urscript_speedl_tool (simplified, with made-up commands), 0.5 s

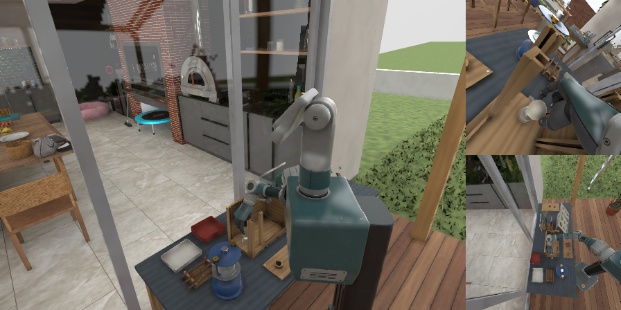R 12 941 1082, -3 100 -2, -66 -3 -75, 17, tips 2 24 125, 27 68 125, 6 45 70, -10 42 62, -21 40 56. Base. Camera 1803, -2 43 90, 100 5 0

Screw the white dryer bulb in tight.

speedl(in_tool([-0.001, 0.000, 0.001, 0.00, 0.00, 0.00]), a=5)
rq_move(235)
set_thumb([0.008, -0.018, -0.001])
set_index([-0.012, 0.019, 0.004])
set_middle([0.000, 0.000, 0.000])
set_ring([0.000, 0.000, 0.000])
set_little([0.000, 0.000, 0.000])
set_base([0.000, 0.000, 0.000])
